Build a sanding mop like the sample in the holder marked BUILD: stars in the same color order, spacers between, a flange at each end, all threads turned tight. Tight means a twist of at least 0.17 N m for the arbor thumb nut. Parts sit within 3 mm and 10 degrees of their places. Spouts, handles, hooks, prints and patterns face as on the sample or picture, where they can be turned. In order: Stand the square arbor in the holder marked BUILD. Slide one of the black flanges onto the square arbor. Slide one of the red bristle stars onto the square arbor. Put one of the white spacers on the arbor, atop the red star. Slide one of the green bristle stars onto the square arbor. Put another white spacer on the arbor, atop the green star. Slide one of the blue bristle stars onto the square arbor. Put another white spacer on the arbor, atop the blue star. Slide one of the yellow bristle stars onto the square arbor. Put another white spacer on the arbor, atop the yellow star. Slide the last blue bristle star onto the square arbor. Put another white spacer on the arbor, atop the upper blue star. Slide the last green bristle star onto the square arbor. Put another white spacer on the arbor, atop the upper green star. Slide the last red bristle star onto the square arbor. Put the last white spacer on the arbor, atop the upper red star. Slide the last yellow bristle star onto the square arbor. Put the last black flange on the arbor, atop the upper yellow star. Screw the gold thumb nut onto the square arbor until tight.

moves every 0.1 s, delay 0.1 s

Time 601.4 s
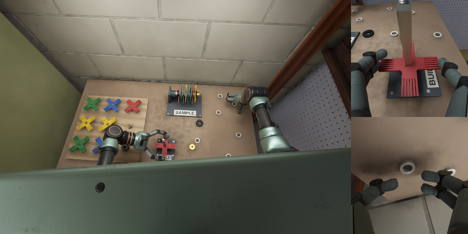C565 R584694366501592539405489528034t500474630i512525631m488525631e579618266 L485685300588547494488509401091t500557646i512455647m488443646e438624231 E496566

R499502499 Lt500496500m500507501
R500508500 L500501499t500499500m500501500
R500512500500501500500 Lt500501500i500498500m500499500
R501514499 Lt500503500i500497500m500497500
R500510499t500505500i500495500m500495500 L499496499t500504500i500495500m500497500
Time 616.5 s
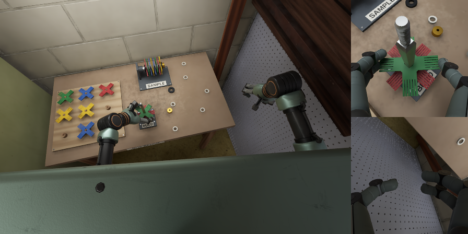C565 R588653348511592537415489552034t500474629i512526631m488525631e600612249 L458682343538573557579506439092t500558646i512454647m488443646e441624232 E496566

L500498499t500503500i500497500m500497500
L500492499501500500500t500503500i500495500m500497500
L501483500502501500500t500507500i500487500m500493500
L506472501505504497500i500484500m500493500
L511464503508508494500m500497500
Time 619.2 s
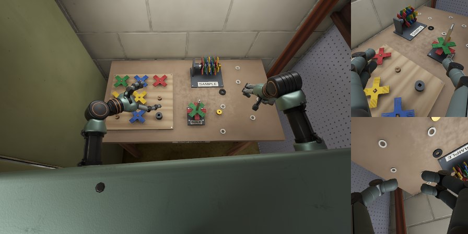C566 R589653347511592537415489552034t500474629i512526631m488525631e601612249 L470649347566547558562510422113t500566645i512436647m488435647e437624233 E496566

B499525518
B500512509
hold
hold
hold
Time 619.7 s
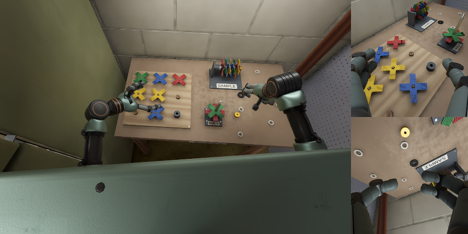C565 R589652348511592537415489552034t500474629i512526631m488525631e602612250 L470649348566547558562510422113t500566645i512436647m488435647e438624234 E496566

hold
hold
hold
hold
hold
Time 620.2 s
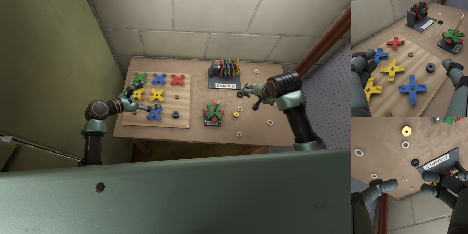C565 R588653348511592537415489552034t500474629i512526631m488525631e600612249 L470649348566547558562510422113t500566645i512436647m488435647e436624234 E496566

hold
R501507501
R501517503
R502532506
R503543510
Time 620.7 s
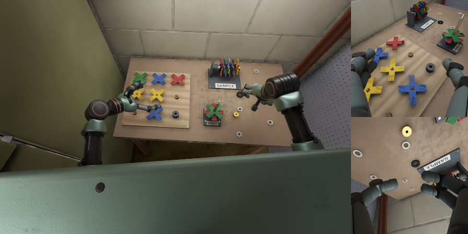C565 R588657349511592537415489552034t500474629i512526631m488525631e598613249 L469649348566547558562510422113t500566645i512436647m488435647e435624234 E496566

R504550511
R504551512
R504551511
R504548510
R503536507501500500500
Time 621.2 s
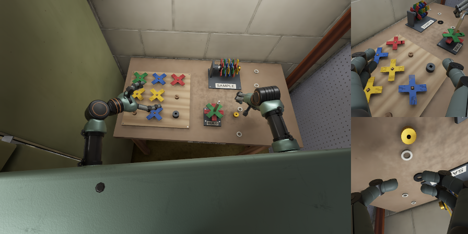C565 R590680354511592537415489552034t500474629i512526631m488525631e586618254 L469649348566547558562510422113t500566645i512436647m488435647e436624234 E496566

R502522504
R501510501
hold
hold
hold
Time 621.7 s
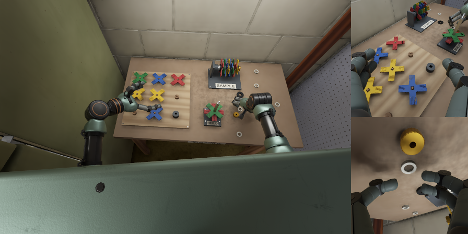C565 R592695357511592538415488552034t500474629i512526631m488525631e582619258 L469649347566547558562510422113t500566645i512436647m488435647e436624234 E496566

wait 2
R500505500 L499506499
R499511500 L500515499
R499513499 L500527499
R499512499t500504500i500496500m500496500 L500538499
R498507499t500505500i500495500m500495500 L500544498
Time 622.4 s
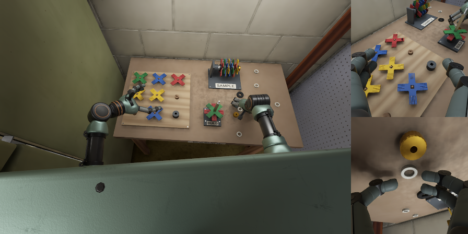C565 R592699357511592538415488552034t500474629i512526631m488525631e581619260 L469656347566547558562510422113t500566645i512436647m488435647e436624234 E496566

Ri500495500m500495500 L500547498
R499499500t500503500i500495500m500495500 L500547498
Rt500502500i500495500m500495500 L500542498500500500500
Rt500502500 L500531499
Rt500503500 L499519499
